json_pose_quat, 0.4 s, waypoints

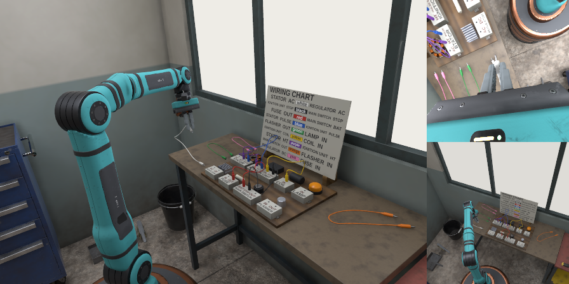R 555 -48 204, -21 -22 -95, -72 69 0, 10. Base. Camera -547 -692 658, 83 40 -39, 40 -91 -10
{"arm": {"position": [0.555, -0.048, 0.204], "rotation": [0.143, 0.390, -0.908, 0.060], "gripper": 0.010}, "base": [0.000, 0.000, 0.000]}

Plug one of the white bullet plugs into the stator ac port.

{"arm": {"position": [0.554, -0.065, 0.376], "rotation": [-0.009, 0.268, -0.963, -0.004], "gripper": 0.000}}
